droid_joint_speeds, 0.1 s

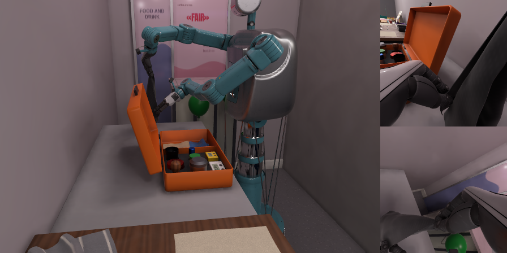R joints 108 -2 -104 53 82 -115 110, 541 -103 1137, -23 -9 -97, 39 -92 -1, 0, tips 16 39 126, 21 51 126, 4 48 126. L joints 51 -13 -80 68 -14 -107 162, 517 -56 952, 74 -16 -65, -22 -97 -1, 0, tips 14 -39 125, 21 -49 125, 4 -49 126. Torso joints 377. Base. Camera 543 1402 1340, -13 -94 -31, -99 14 0

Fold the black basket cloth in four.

[0.24, 0.33, -0.21, 0.59, 0.24, 0.35, -0.03, 1.00, 0.000, 0.000, 0.000, 0.000, 0.000, 0.000, 0.000, 0.000, 0.000, 0.25, 0.33, -0.22, 0.54, 0.38, -0.06, -0.25, 1.00, 0.000, 0.000, 0.000, 0.000, 0.000, 0.000, 0.000, 0.000, 0.000, -0.012, 0.000, 0.000, 0.00]
